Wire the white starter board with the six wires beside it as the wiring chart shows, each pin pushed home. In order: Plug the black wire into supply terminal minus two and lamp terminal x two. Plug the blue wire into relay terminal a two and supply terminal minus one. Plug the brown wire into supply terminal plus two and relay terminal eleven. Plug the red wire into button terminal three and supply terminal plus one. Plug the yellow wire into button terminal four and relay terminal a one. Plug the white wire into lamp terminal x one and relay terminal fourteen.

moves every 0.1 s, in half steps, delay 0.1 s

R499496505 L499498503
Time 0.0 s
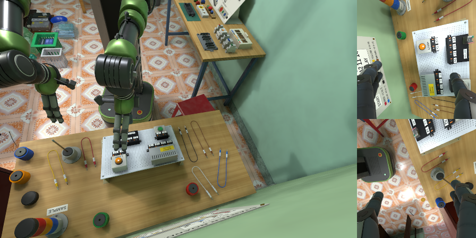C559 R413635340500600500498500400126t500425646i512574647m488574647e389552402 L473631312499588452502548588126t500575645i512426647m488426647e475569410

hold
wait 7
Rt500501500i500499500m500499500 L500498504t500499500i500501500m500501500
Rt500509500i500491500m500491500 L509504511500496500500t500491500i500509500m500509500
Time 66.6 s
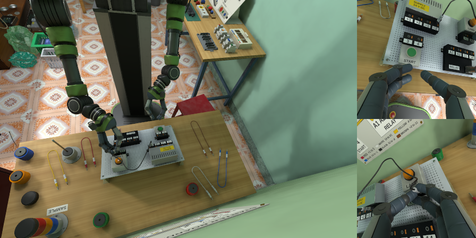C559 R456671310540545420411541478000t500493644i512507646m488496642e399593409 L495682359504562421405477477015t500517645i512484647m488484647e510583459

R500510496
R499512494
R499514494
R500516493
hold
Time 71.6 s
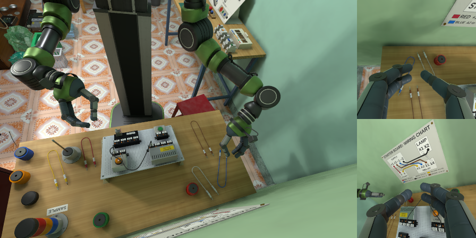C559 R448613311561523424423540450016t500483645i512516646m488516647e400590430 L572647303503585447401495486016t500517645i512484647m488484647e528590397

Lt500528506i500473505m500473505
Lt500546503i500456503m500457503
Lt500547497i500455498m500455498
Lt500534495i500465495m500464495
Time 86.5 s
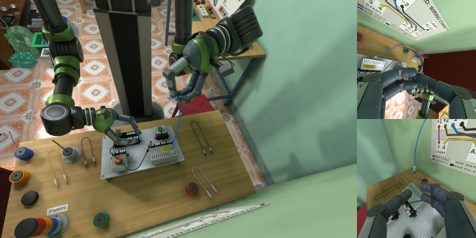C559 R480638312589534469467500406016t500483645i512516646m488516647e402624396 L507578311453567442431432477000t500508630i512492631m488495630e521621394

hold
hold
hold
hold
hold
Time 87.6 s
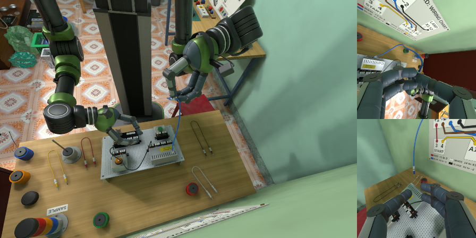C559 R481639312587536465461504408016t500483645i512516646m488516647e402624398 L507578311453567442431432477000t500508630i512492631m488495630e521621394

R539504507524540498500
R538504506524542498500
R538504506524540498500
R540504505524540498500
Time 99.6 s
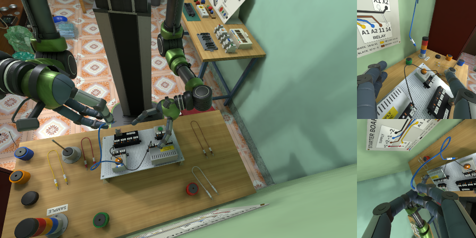C559 R470586298570571492429570507000t500493644i512508646m488500643e407616367 L491638315440534427423500563119t500569647i512433648m488433649e506624425

Li500495499
L498498501501500502500t500495500i500505500m500505500
L495498496504500507500t500488500i500512500m500512500
L494498490512498512500m500512500
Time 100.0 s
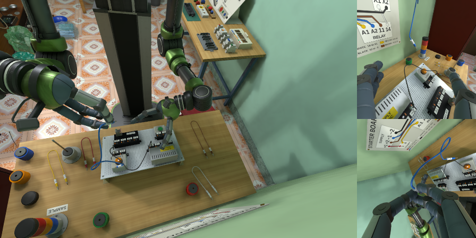C559 R470586298570571492429570507000t500493644i512508646m488500643e407616367 L491638315440534428423499563125t500572646i512430647m488430647e506624425

L488496479518496519500t500490499i500510499m500510499
L484496472527494526500t500490500i500511500m500511500
L482494469530492531500t500489500i500512500m500511500
L481496467533492532500t500489500i500512500m500512500
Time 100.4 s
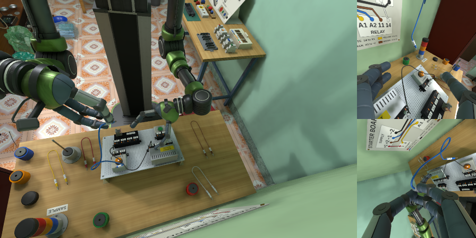C559 R470586298570571492429570507000t500493644i512508646m488500643e407616367 L489637312438535430422483561096t500558646i512445647m488445647e507624422

L481494467534492534500t500489500i500512500m500511500
L480496465534492534500t500489500i500512500m500512500
L478494466534492534500t500489500i500512500m500512500
Rt500510496 L478496466533492532500t500489500i500512500m500512500
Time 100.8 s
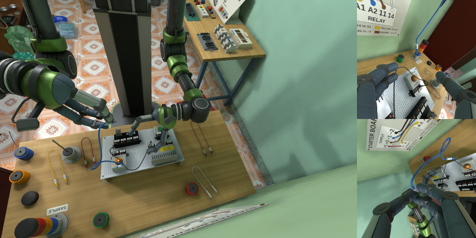C559 R470586298570571492429570507000t500493644i512508646m488500643e407616367 L486637306434537434425458551069t500545646i512459647m488458647e509625417

L481494467531490533500t500488500i500512500m500512500
L481496467532490535500t500488500i500512500m500512500
Rm500493497 L481496467534490534500t500488500i500512500m500512500
Rt500506498i500486493m500497499 L481496467533492532500t500487500i500512500m500513500
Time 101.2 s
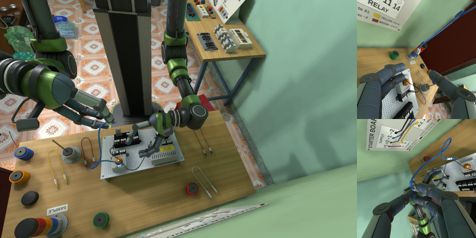C559 R470586298570571492429570507000t500492644i512508646m488499643e407616367 L482636300431536438433436538042t500531646i512472647m488472647e511624413

Rt500503499i500491496m500501501 L480496470529494530500i500504500m500507500
L485496474524494525500t500495499i500504499m500504499
L489496481518494519500t500495500i500504500m500504500
Rt500505498m500499499 L491498489513496514500t500497499i500503499m500503499
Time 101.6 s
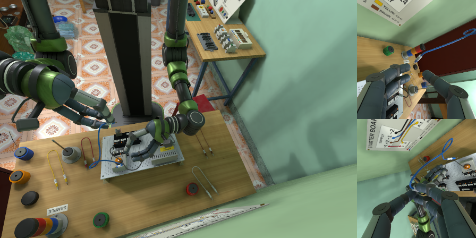C559 R470586298570571492429570507000t500491645i512508646m488501644e407616367 L479636295427535441444421523023t500520646i512480646m488481646e511624409

L495498496507498508500t500499500i500501500m500501500
L497498499t500498500i500501500m500501500
Lt500495498i500503499m500503499
Lt500499500i500499500m500499500
Li500501500m500500501
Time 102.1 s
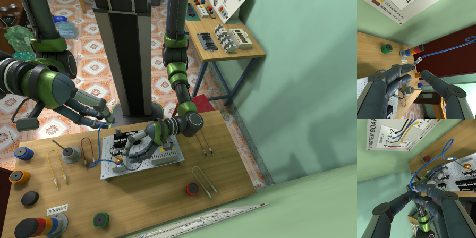C559 R470586298570571492429570507000t500491645i512508646m488501644e407616367 L478636294426534442447417519015t500516645i512484646m488484646e512624408

Li500500501m500499501
L494500494503502498500
L486500485507504496500
L482500478510506494500
L480500477510506494500
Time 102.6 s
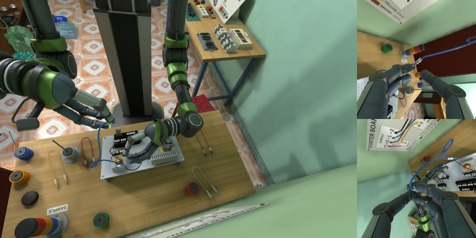C559 R470586298570571492429570507000t500491645i512508646m488501644e407616367 L478636293426535443447417518016t500517645i512484647m488483647e512624406

L485500483509504495500
hold
hold
hold
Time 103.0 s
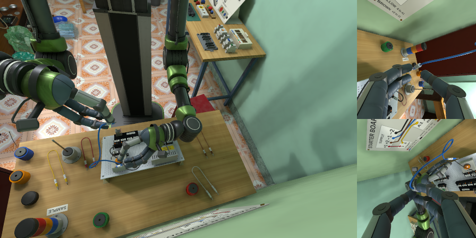C559 R470586298570571492429570507000t500491645i512508646m488501644e407616367 L475636290426540447445418515016t500517645i512484647m488483647e512624402

hold
L499500503
hold
L499502503
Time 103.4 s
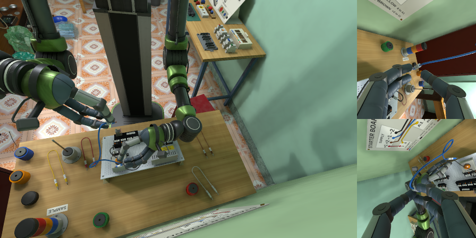C559 R470586298570571492429570507000t500491645i512508646m488501644e407616367 L475636290426541447445418515016t500517645i512484647m488483647e512624402

hold
hold
hold
L497498499
L495498496499502498500
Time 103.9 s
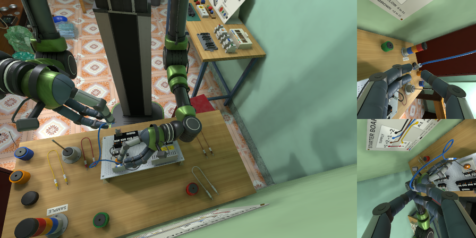C559 R470586298570571492429570507000t500491645i512508646m488501644e407616367 L475636290426541447445418515016t500517645i512484647m488483647e512624402

L493498492
L492498491
L492498491
L494498494
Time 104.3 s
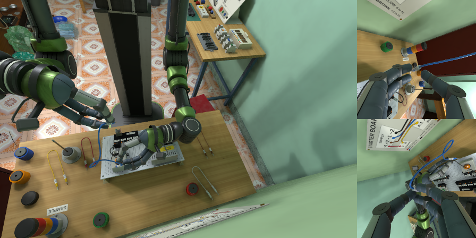C559 R470586298570571492429570507000t500491645i512508646m488501644e407616367 L474636288425541447444419516016t500517645i512484647m488483647e512623400

hold
hold
Lt500496500i500505500m500505500
Lm500506500
Lt500495500i500505500
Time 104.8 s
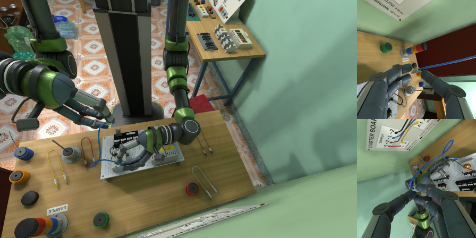C559 R470586298570571492429570507000t500491645i512508646m488501644e407616367 L474636287425541447444419516015t500516645i512484647m488484647e512623400

Lt500495500i500506500m500506500
Lt500495500i500505500m500506500
Lt500495500i500506500m500506500
Lt500498500i500501499m500505499
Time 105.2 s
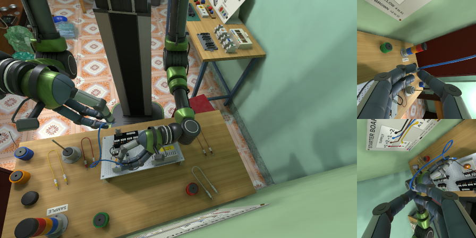C559 R470586298570571492429570507000t500491645i512508646m488501644e407616367 L474636287425541447444419516003t500510645i512491647m488491647e512623400

Lt500494497i500506497m500505497
Lt500488493i500511494m500509495
Rt500506498i500492497m500499500 Lt500483490i500515492m500512493
Lt500486492i500515493m500510495
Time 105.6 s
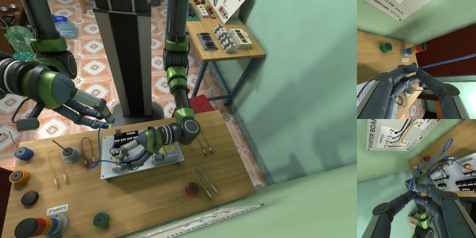C559 R470586298570571492429570507000t500491645i512508646m488501644e407616367 L474636287425541447444419516000t500507644i512492646m488497645e512623400

Lt500487493
hold
hold
hold
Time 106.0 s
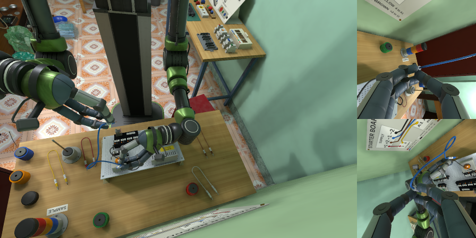C559 R470586298570571492429570507000t500492645i512508646m488501645e407616367 L474636287425541447444419516000t500505643i512494645m488499644e512623400

hold
L498496501
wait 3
L499500503501500502500i500512494
Lt500493496i500507496m500503498
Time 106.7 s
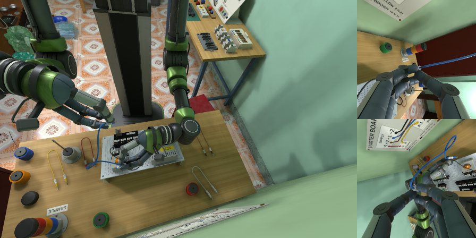C559 R470586298570571492429570507000t500492645i512508646m488501645e407616367 L473636287425541447444419516000t500505643i512494645m488499644e512623400

L497502502t500504500i500497499m500493501
L496502500t500511502i500491501m500486502
Lt500512503i500489502m500487503
Lm500490502
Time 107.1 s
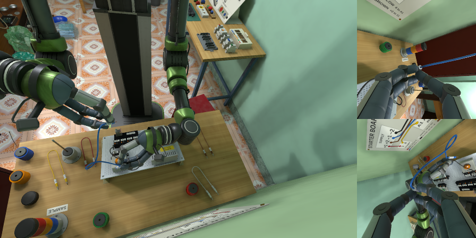C559 R470586298570571492429570507000t500492645i512508646m488501645e407616367 L473637287425541448445418516000t500508643i512492645m488494645e512623399

Lt500504501i500496501
Lt500495500i500504500m500505500
Lt500495500m500505500
Lt500495500i500505500m500505500
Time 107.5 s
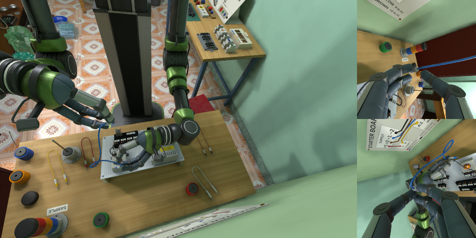C559 R470586298570571492429570507000t500492645i512508646m488501645e407616367 L473637287425541448445418516014t500516645i512485647m488485647e512623399

Lt500495500i500505500m500505500
Lt500495500i500505500m500505500
Lt500495500i500505500m500505500
Lt500497499i500503499m500502499
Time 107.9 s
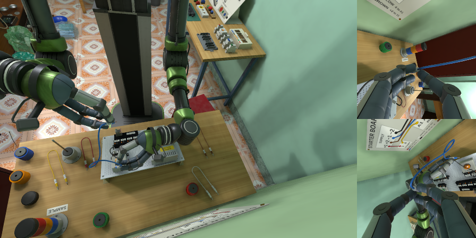C559 R470586298570571492429570507000t500492645i512508646m488501645e407616367 L473637287425541448445418516002t500510646i512490647m488492647e512623399

Lt500491495i500508496m500506497
Lt500484491i500514493m500510494
Lt500484490i500515492m500511494
Lt500485492i500517492m500510495
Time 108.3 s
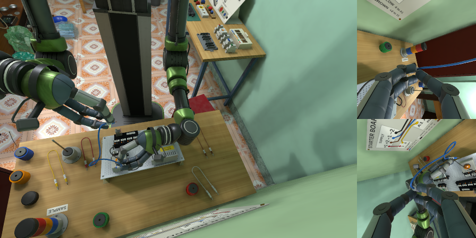C559 R470586298570571492429570507000t500492645i512508646m488501645e407616367 L473637287425541448445418516000t500506644i512491647m488497645e512623399

Lt500491496i500512495m500505498
Lt500492497
Li500511495
Lt500493496i500510495m500504498
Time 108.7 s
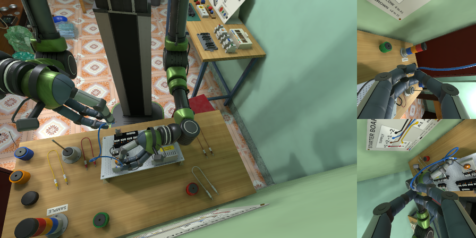C559 R470586298570571492429570507000t500492645i512508646m488501645e407616367 L473637287425541448445418516000t500504643i512491647m488498644e512623399

Lt500499499i500505497m500498500
Lt500508501i500497499m500490502
Lt500512503i500494500m500487503
Lt500512502i500493500m500489502
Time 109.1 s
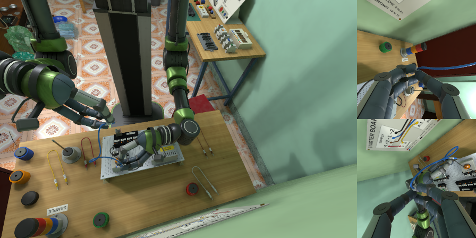C559 R470586298570571492429570507000t500492645i512508646m488501645e407616367 L473637287425541448445418516000t500506643i512490646m488495644e512623399

hold
Lt500503500i500498500
hold
hold
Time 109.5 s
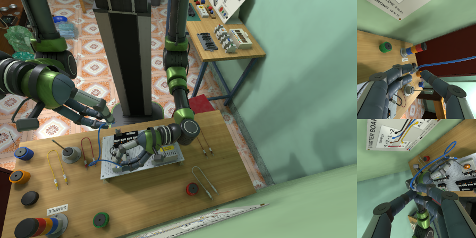C559 R470586298570571492429570507000t500492645i512508646m488501645e407616367 L473637287425541448445418516016t500518645i512484646m488485646e512623399

hold
hold
hold
hold
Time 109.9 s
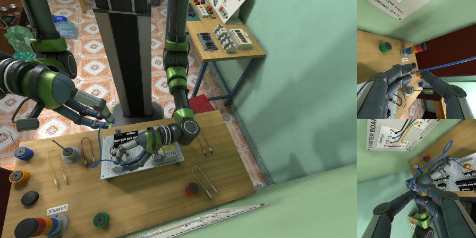C559 R470586298570571492429570507000t500492645i512508646m488501645e407616367 L473637287425541448445418516016t500518645i512484646m488484646e512623399

hold
hold
hold
hold
